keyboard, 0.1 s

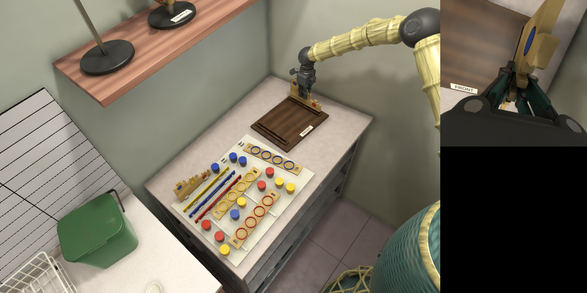R 277 1023 1116, 0 100 0, 76 0 65, 8. Base. Camera 1123, -13 77 62, 99 16 0

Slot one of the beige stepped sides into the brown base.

> f2 x2
